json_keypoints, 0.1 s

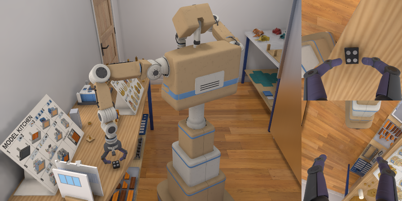R 391 -120 268, 0 0 -100, 0 100 0, 126, tips 0 -74 146, 0 74 147. L -107 590 30, 0 0 -100, 15 99 0, 45, tips 0 31 130, 0 -30 131. Base. Camera -1125 765 959, 81 -33 -49, -41 -91 -7
{"right": {"points": [391.5, -119.7, 388.0, 391.3, -193.1, 268.2, 391.3, -47.0, 267.8], "thumb": [0.0, -74.4, 146.1], "index": [0.0, 73.6, 146.7]}, "left": {"points": [-107.4, 590.7, 149.9, -102.3, 622.5, 29.9, -112.0, 558.5, 30.0], "thumb": [0.0, 31.3, 130.0], "index": [0.0, -30.1, 131.0]}, "base": [0.0, 0.0, 0.000]}

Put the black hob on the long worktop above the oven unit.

{"right": {"points": [391.3, -119.4, 388.1, 391.1, -192.7, 268.3, 391.1, -46.6, 268.0]}, "left": {"points": [-106.9, 591.1, 133.9, -101.7, 622.8, 13.9, -112.0, 558.9, 14.0], "thumb": [0.0, 31.3, 129.9], "index": [0.0, -30.1, 130.9]}, "base": [-0.2, -0.1, 0.000]}
